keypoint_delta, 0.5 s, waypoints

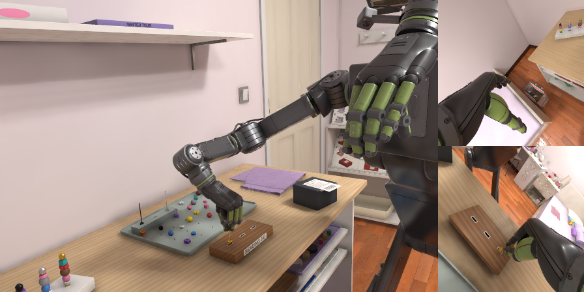R 2 428 869, -2 100 3, 94 2 -33, 0, tips 15 36 125, 17 50 125, 6 43 70, -10 40 63, -21 40 57. L 213 108 458, 0 100 0, 85 0 53, 96, tips 15 12 123, 21 -106 124, 4 -106 125, -13 -107 122, -28 -104 102. Base. Camera 511, -2 22 97, 100 7 0

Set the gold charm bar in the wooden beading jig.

R499507500t502505498i500500500m500500500r500500500l500500500 L500500500500500500500500500 B500500500
